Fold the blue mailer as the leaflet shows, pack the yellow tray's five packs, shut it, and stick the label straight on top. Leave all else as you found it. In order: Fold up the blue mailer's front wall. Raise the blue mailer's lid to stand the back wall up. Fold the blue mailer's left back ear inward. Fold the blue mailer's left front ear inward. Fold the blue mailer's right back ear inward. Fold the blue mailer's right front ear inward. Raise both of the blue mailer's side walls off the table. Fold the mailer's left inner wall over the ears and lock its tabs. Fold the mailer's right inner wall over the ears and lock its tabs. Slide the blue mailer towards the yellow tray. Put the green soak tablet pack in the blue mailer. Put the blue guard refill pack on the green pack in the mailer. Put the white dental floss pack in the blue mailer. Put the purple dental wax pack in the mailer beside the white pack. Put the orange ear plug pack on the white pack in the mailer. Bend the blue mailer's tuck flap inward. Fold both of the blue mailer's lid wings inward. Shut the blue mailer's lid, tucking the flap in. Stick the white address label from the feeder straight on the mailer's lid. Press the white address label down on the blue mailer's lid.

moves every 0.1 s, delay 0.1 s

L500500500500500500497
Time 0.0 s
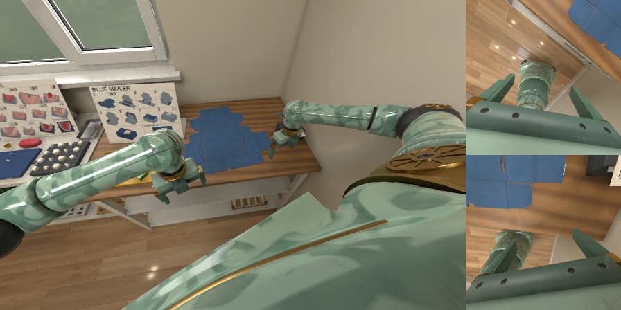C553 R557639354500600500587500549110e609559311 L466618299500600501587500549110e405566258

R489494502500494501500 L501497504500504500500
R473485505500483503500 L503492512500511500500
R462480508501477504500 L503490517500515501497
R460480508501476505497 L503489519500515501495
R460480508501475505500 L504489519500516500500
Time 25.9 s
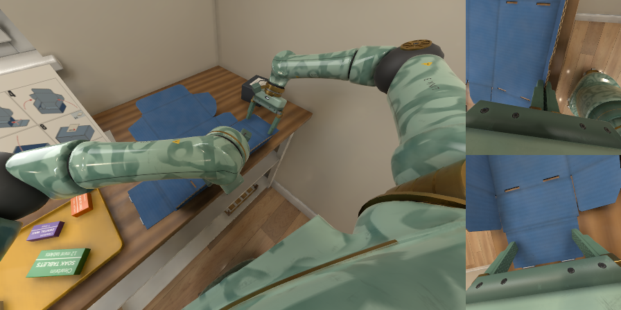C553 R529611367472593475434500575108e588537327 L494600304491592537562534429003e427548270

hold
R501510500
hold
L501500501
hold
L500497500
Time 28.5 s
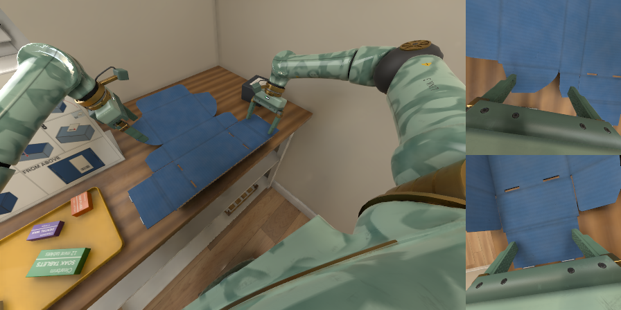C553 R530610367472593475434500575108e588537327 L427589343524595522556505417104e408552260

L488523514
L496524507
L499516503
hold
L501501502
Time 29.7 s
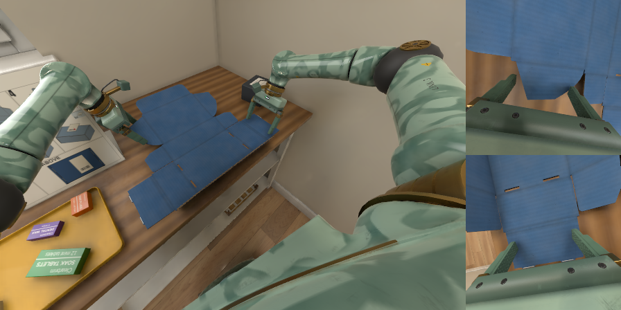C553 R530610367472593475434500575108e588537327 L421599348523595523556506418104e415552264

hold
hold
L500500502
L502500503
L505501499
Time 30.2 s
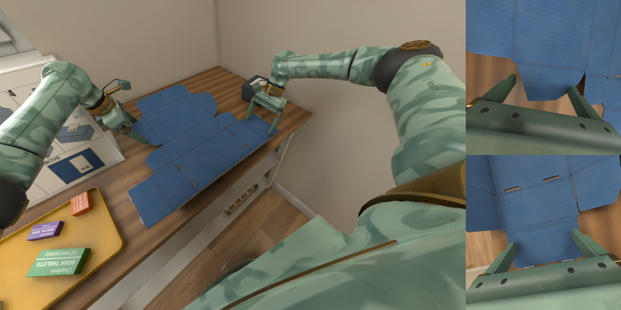C553 R530610367472593475434500575108e588537327 L421599349523595523556506418104e417552265

L508499494
L508492491501500501500
L509483492502500501500
L510478491501500501500
L513475490501499501500
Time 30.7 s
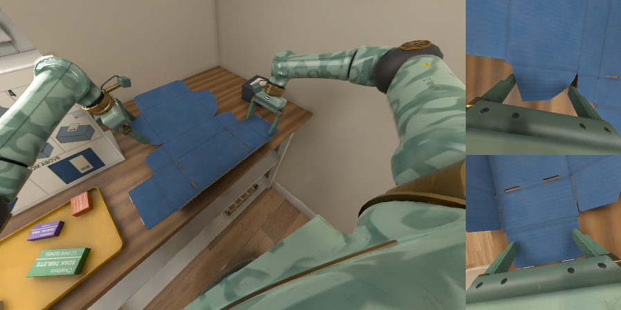C553 R530610367472593475433500575108e588537327 L425594345521594526557510418105e410554260

L517472487501500501500
L520470483501501501500
L524470478
R500510501500501500500 L527472475499501500500
L530475472
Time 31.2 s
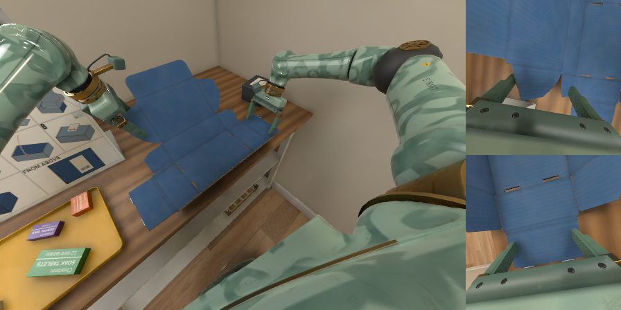C553 R530610367472593475433500574108e588537327 L434577336517594530559514420104e402551255

L532478469
L533483466
L534487465
L535492464498502498500
L535497464497502498493
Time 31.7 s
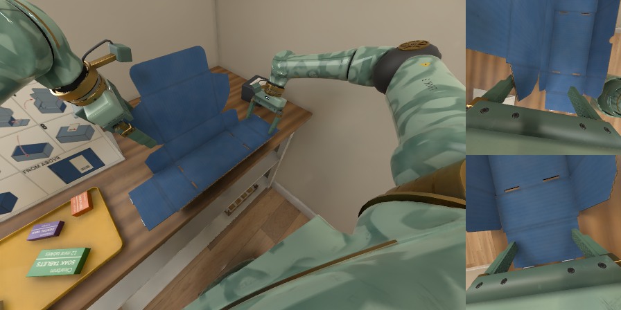C553 R530610367472593474433500574108e588537328 L452566315518594530558514420104e395542250

L534505464496501498500
L534513465496501497491
L532521467496502497500e502512501
L529527470496502497494
L525532474497502497500
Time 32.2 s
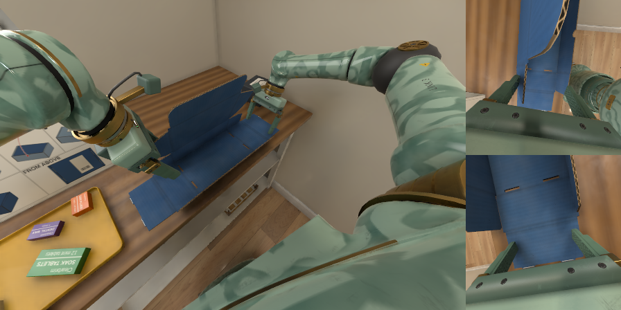C553 R530611367472593474433500574108e588537328 L468573297521594525557509418085e395542250

L520534479497502498495
L516535484497501498500
L512532489
L507520494
L501505500499501500505e501507499
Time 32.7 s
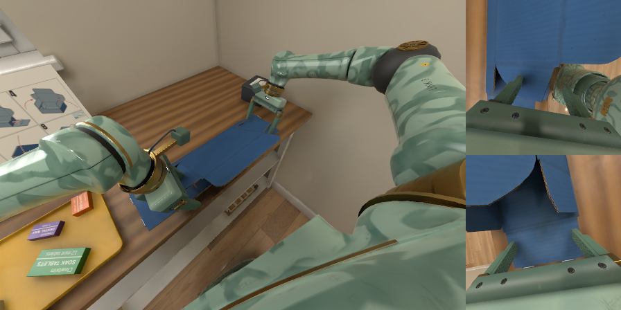C553 R530611367472593474433500574108e588537328 L477590287524594522556505417080e397555250

L493484508499500500500e498491501
L486467517500499501507
L481462523501499501500
L478464527502499501507
L475469530502499502500
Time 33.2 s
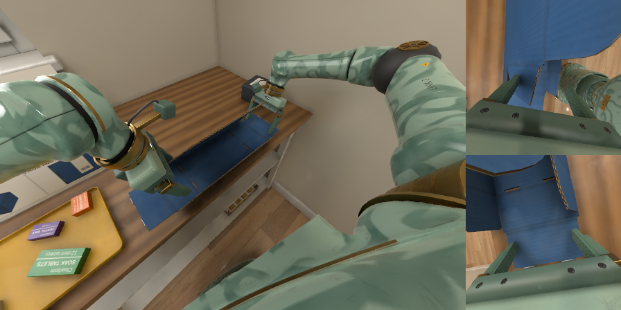C553 R530611367472593474433500574108e588537328 L471577294523594524557507418099e396547250

L472476533502499502504
L469483536502499502500e500496500
L468490538502499502500
L468498539502499502500
L468504538
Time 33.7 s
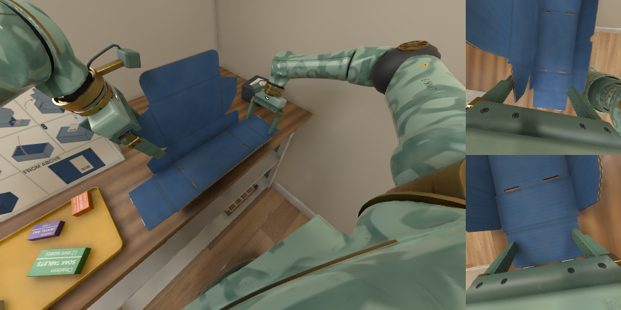C553 R530611367472593474433500574108e588537328 L455567312519594527557511419103e395541250

L469509536
L471513534502499501500
L474515530
L475516525501500501500
L475517515
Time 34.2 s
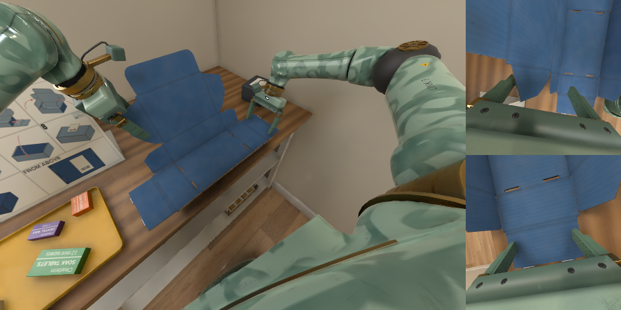C553 R530611367472593474433500574108e588537328 L439572330518594528558513419103e398545253

L476516503
L474514485e484515480
R500507500501501499491 L475512472
R495492495502501498500 L486513476498499501500
R488477489502501497496 L499513487496498502500
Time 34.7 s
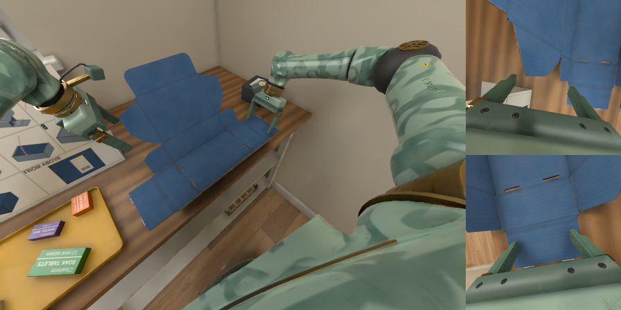C553 R530610367473593475433501574100e588537327 L425579324518594529558514420103e393552245

R476477480502501498500e500484499 L506512490496498502500
R465490471502500499500e493488502 L506511490496498502497
R458499468501500499500e486493505 L505513491496498503500
R457502468500500499495e480495507 L506512492497498503500
R456502467e475495508 L506512491497498502500
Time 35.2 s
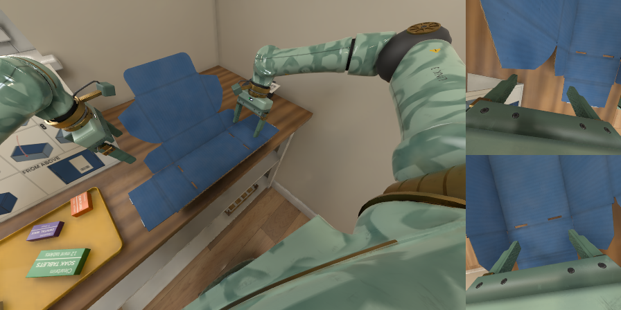C553 R512604353476595478434500575091e586531327 L428586319512597523561511421100e391553242

R456502466501500499497 L505512491496498502500
R456502466 L505512491496498502500
R458504468 L506512491497498503497
R472510477500500500500 L506512491497498503500
R486516488 L505511491496498502500
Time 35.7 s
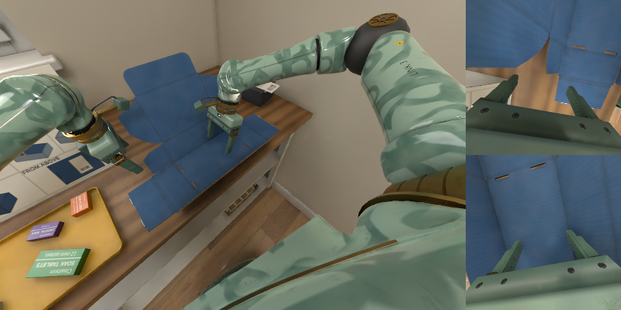C553 R489606336477595479434500575088e570529332 L431593314507598517563509423097e392555242

R495515497e493504501 L506511492496498502500
R500511500e496504501 L506511492497498502500
R501508501 L505512491497498503500
R502511500 L504511492496498502500
L503507496
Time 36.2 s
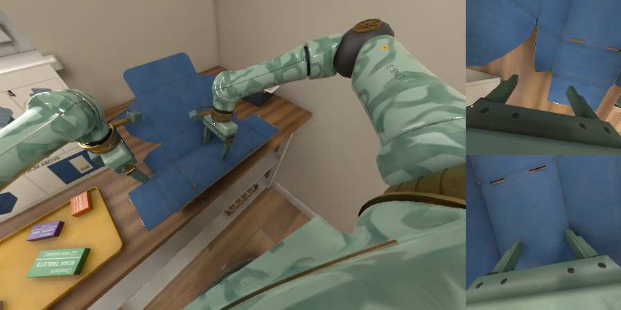C553 R486610335477595480434500575088e565531333 L434599310502599511566507425097e392556244

hold
R502511500 L500501500500500501500
hold
hold
hold
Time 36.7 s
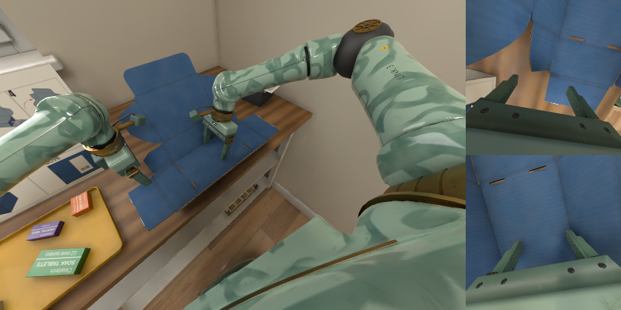C553 R486610335476595479434500575088e565531333 L434600309500600510566507425097e393556244

hold
L512510508500499500500
L524518512
L525512502499499500500
L518500489500499499490
L516495484
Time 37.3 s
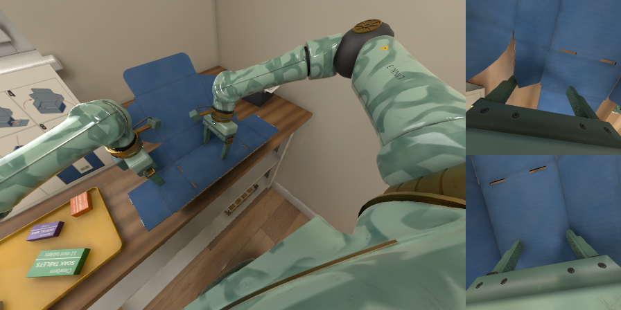C553 R486610335476595479434500575088e565531333 L443604309500599510568507427093e397558248

L519497484499501499476
L521498489
L521497495499500500482
L522497502
L522498508500500500484e516501514
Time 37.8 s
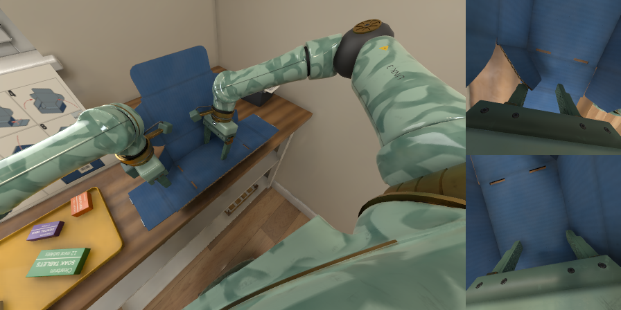C553 R487610335476595479434500575088e565531333 L454602304501600509568507427052e399555251

L519499515
L516499519
L516500522
L517501524
L513503527
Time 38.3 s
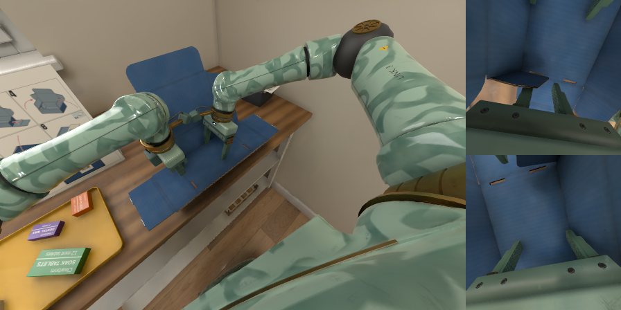C553 R486611335476595479434500575088e565531333 L463602313500600509568506427036e408556258

L509504529
L503507529
L498508526
L496506516
L498501504
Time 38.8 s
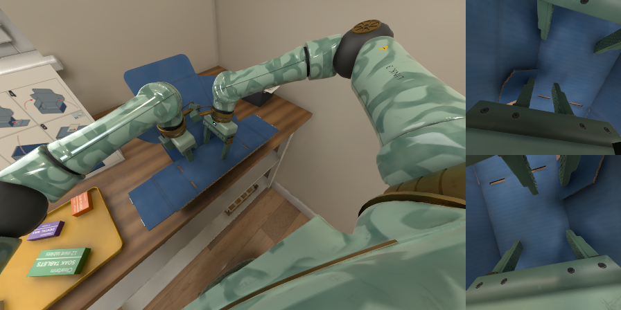C553 R486611335476595479434500575088e565531333 L466605326501600509567506426035e419557265

L500489490
L499478479
L495472474
L491469474500500500504
L488471472500500501500
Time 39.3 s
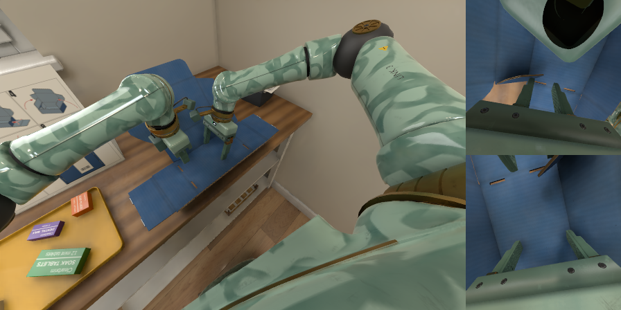C553 R486611335476595479434500575088e565531333 L464595318501599511567507427036e413552263

L489476469500500502527e477481487
L498488462502500505500e483484489
L507499455504500508523e489484493
L511504452505499510500e497481499
L511506454505499510508e504480504
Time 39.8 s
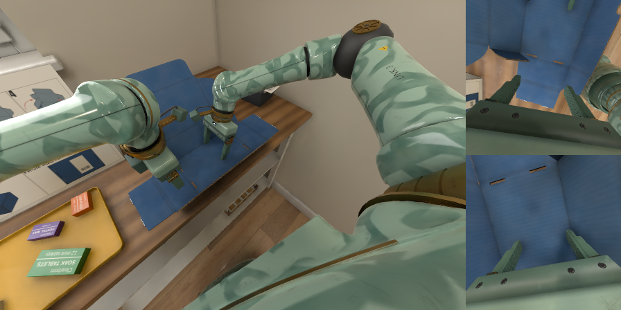C553 R486611335476595479434500575088e565531333 L463587297492598517566518428087e402542257

L506513466504500507500
L501523483502500504500
L496531497
L493533506499500501500
L488519513
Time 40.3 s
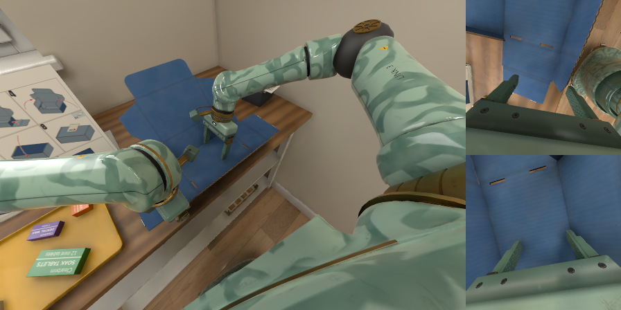C553 R486611335476595479434500575088e565531333 L464598286482596523565529430096e403542257

L486503517500500500483e493511492
L488496520
L493496522500500500463
L502498522
L510499520500500500478
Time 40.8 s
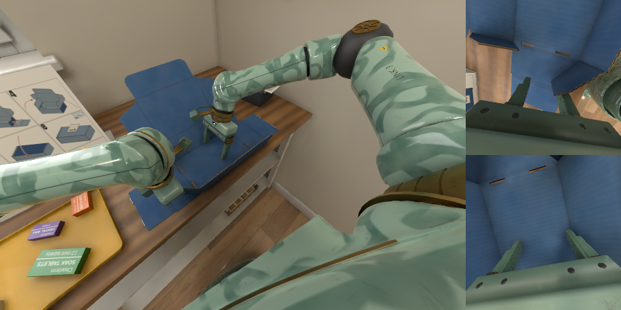C553 R486611335476595479434500575088e565531333 L459600296482596522565529429051e401548255

L516500517
L519501515501500500495
L521503515500500499500
L523503517498500498500e522507513
L526504514496500496500e523509512
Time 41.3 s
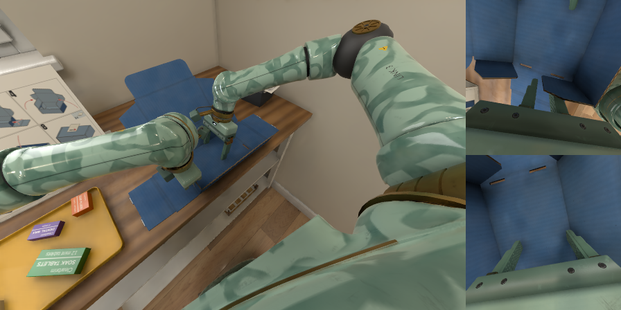C553 R486611335476595479434500575088e565531333 L469601304482596521565528429024e411548262

L529506510494500494500e522509510
L529507503494500494500e520509508
L526508497495500494500
L516505498497500496500
L503500500
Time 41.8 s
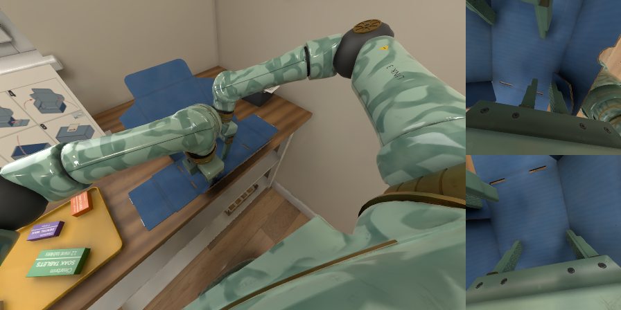C553 R486610335476595479434500575088e565531333 L484604306492599511567514427024e422553267

L489490502502500502500
L479479502505500504500
L475471500505500505500
L475468497505500505500
L477466493505500504500
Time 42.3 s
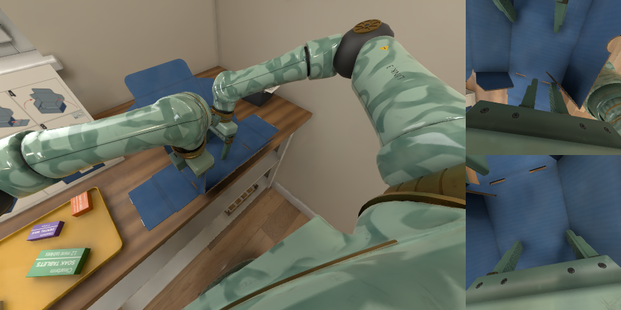C553 R486610335476595479434500575088e565531333 L475594306486597518566522428024e418546266

L479467490504500504500e483472491
L487479493
L495493499
hold
hold
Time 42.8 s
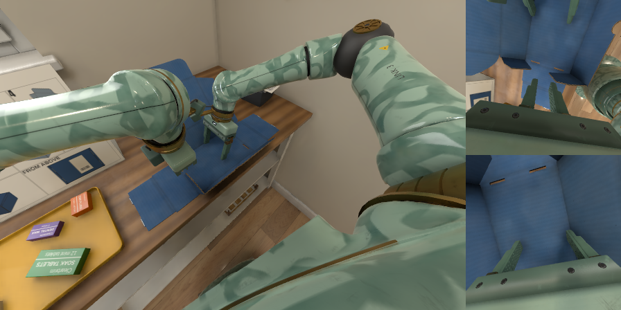C553 R486610335476595479434500575088e565531333 L468582303482596523565529429024e411534263

hold
hold
hold
R511497508503499496500 L506508515498501494517
R521485516505499493500 L512515530496501488534
R524479522506500494500 L514518535495501485500
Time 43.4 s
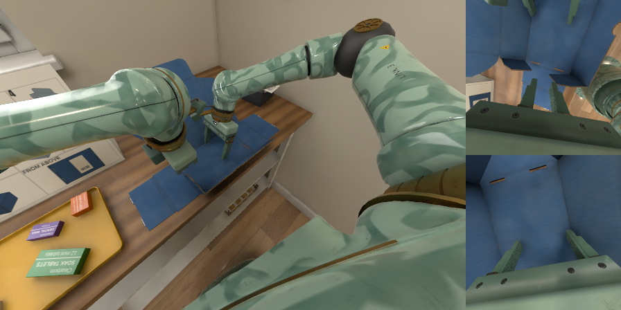C553 R489610336479596481433500574088e566530333 L470584305486597521565525429040e411537263

R527481524506499494503 L514517534495501485516
R529487527505499494500e512489496 L514520532497501485500
R530493531505500495500e512491496 L515524531500501486514
R530496532505500495500e511496497 L516530527505501487500
R530497531504500495503 L517534521508501489500
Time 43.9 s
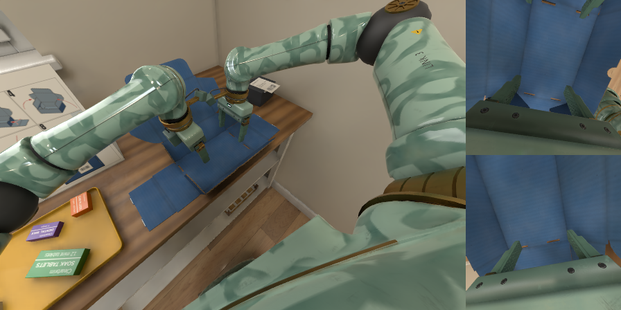C553 R503602349489599490433500574091e573523330 L477595323513598513567501426088e420555265

R528497531504500495500 L511531512507500493500
R526497532505500495500 L505524505
R520498532504500497500 L501516501
R511500532504500499500 L500511499
R495502532503500503500 L499509499
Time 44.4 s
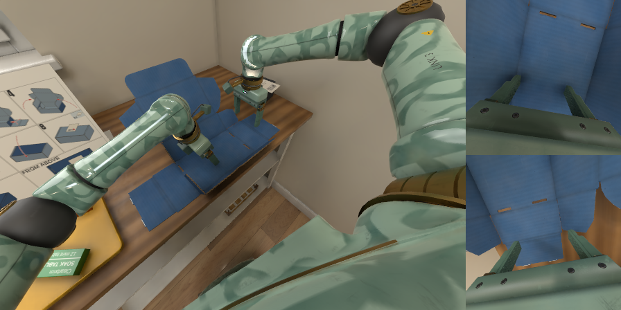C553 R517600367497600498433500574094e577524329 L482608329523595520567499426088e424568262

R483503530501501507500 L499511499
R485503519501501506500 L499512499
hold
hold
R499500501500500500500
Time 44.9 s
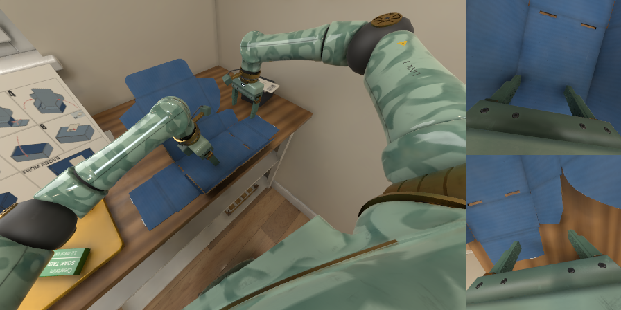C553 R514601379490600501433493574094e571529332 L482609330524595522567500426088e423569262

R499501501
hold
hold
hold
R499500501
R499500502
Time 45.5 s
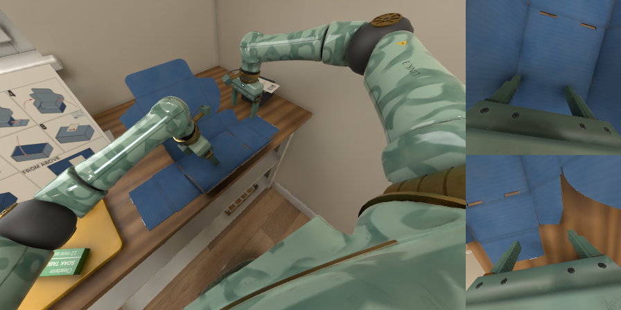C553 R514601379490600501433493574094e571529332 L482609330524595522567500426088e423569262

hold
hold
hold
R489512492e493500501
R481521484
R492513483
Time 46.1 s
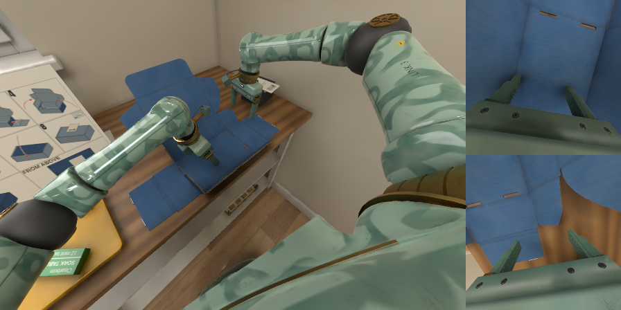C553 R511603378490600501434493574094e569529332 L482609330524595522567500426088e423569262

R509500484500500500494
R516494483
R515496481499499500481
R512497479 L499512499
R508497478499500500480
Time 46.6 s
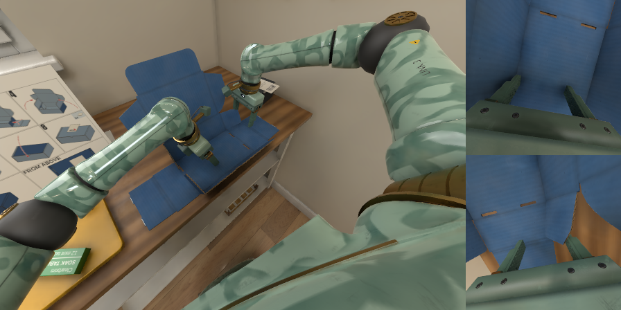C553 R514605368490599501433493574074e577528330 L482609330524595522567500426088e423569262

R500498478
R492498479500500499482e500493499
R486498482e492490501
R481498484
R478500484499500500497
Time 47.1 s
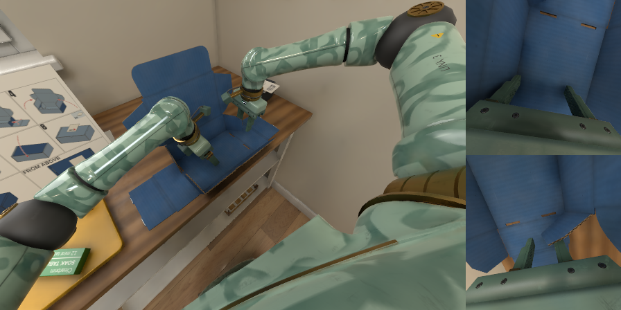C553 R513603357490600501433493574037e580524329 L482609330524595522567500426088e423569262

R475501484
R472502489
R469504495
R470508501
R474510505
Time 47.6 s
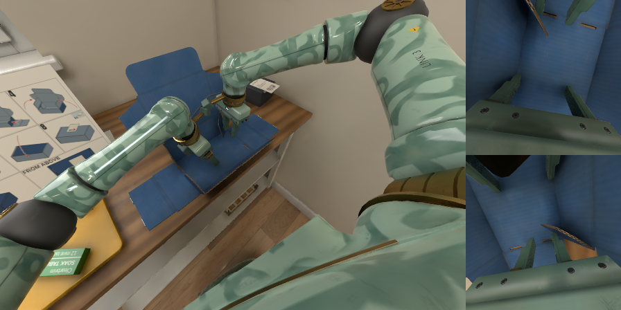C553 R498604350491600501433493574034e569523331 L482609330524595522567500426088e423569262

R484507504
R496501502
R512488499
R523477498
R528471502e531482492
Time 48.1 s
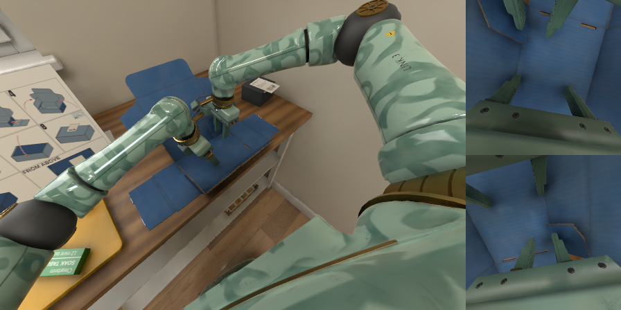C553 R494604351490600500433493574033e564524332 L482609330524595522567500426088e423569262

R529469507500500500507
R530472509501500500500
R533476508502500501523
R540488499505500503500
R547499489508500504523
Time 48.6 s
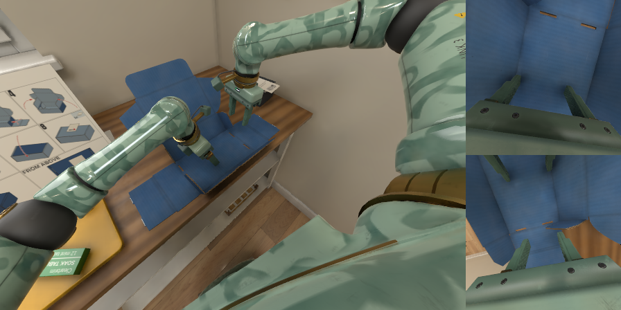C553 R510589353489599503434490574064e582517327 L482609330524595522567500426088e423569262

R549505483510500505500
R546508483509501505509
R533515489507501504500
R518523497505500502500
R504531504
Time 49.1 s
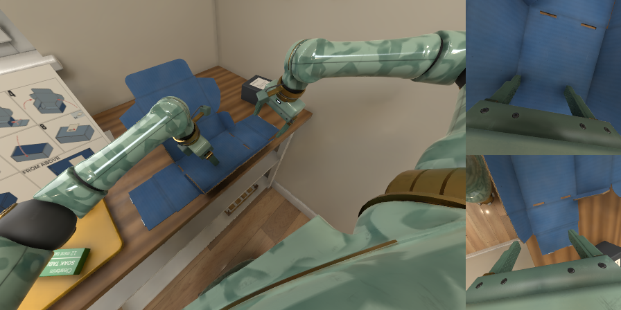C553 R533591346479596519436472572096e611529311 L482609330524595522567500426088e423569262

R494533508
R488519513
R485503517500501500487
R481496516
R479496512500500500471
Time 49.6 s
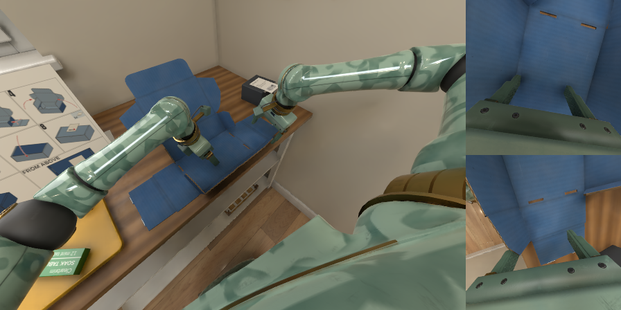C553 R530602351479596520436471571083e607530315 L482609330524595522567500426088e423569262

R478497504
R478498496500500500476
R481500487
R484501483500500500493
R483502481
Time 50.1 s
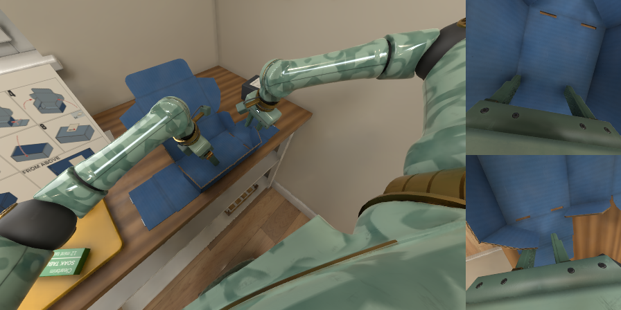C553 R519601351480596520436471571031e597527322 L482609330524595522567500426088e423569262

R482503478498500499500
R484504474496500497500
R489506472494500494500
R495508471493500494500
R500509474493499495500
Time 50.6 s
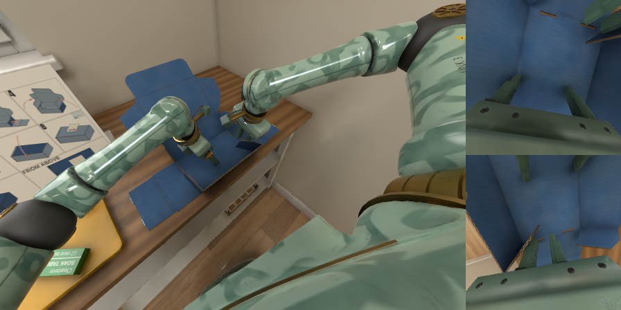C553 R511603337484598515435478572024e587525326 L482609330524595522567500426088e423569262

R502507484496499497500
R501501497
R500489511501500501500
R500477521504500504500
R503470524505501505500e516491491
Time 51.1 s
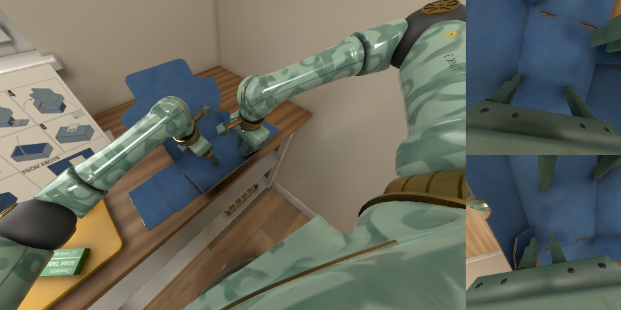C553 R511603332488599511433484573023e585524327 L482609330524595522567500426088e423569262

R507468524505501505500e520491489
R510466523505500504500e522493487
R512467520504500504500
R508479512
hold
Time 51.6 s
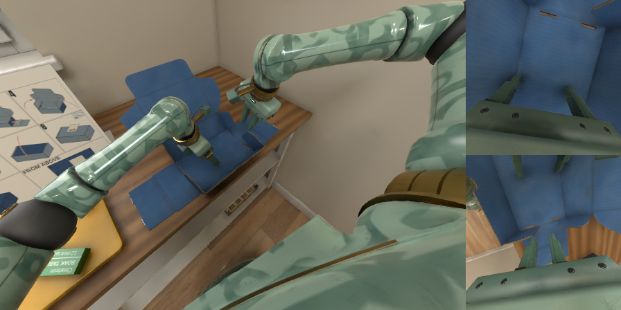C553 R515585344480596520436472571024e596520321 L482609330524595522567500426088e423569262

hold
hold
hold
R500500501
R500500501499500499532 L499508499
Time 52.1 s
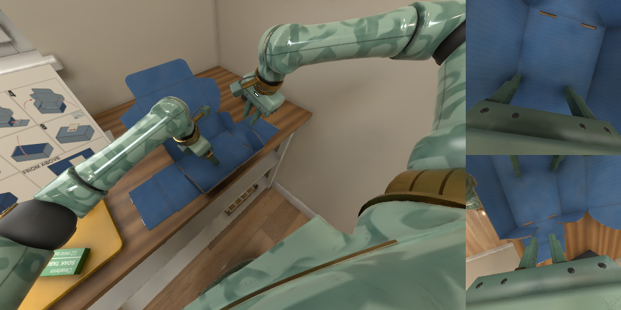C553 R516584345479596520436471571024e597520320 L482609330524595522567500426088e423569262

R504500502493500492500 L498487499
R507500503486501485538 L496463497498500501492
R506499506485507487500 L489448491494500506500
R504500510489514492508 L481450481489500511486
R503502516494520496500 L473460473486498514500
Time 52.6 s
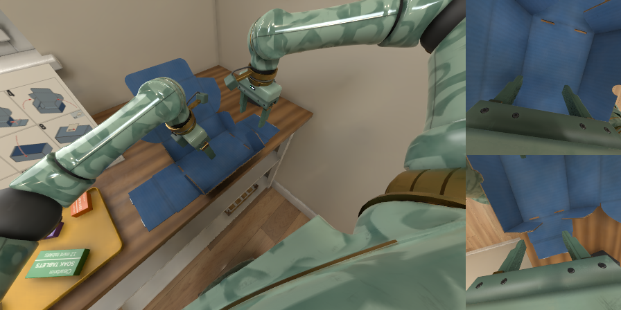C553 R518583346495600505437493577073e590515323 L480596327520596518567500426080e422559264

R502503520496524499507e490504505 L467469467485493514509
R502505521498526500500 L465482464489483508500
R504508520499526500504 L467495463495473502508e462484478
R505509517499526500500 L468504463499469499500e460495472
R507510516499527500503e501511503 L470508464499468499504e462497469
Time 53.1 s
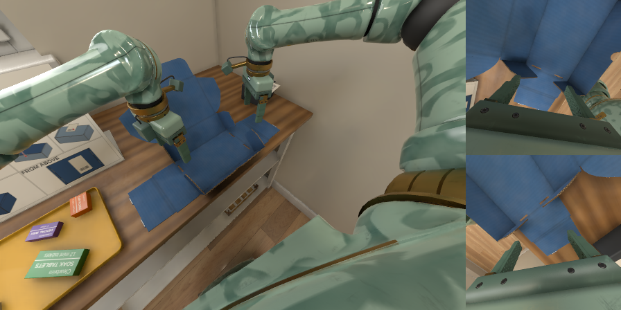C553 R520586358498600497481502598092e584516325 L461583309502600502586499450089e404539257

R509513514499527500500 L476511471499468499500e471498474
R511515512499527500500 L481513479499468499503e478500479
R511515511500527500500e504510501 L484515483498468498500
R511515510500526499504e505514501 L485517484498468498503
R511517509499526499500e503511501 L486518485499469499500
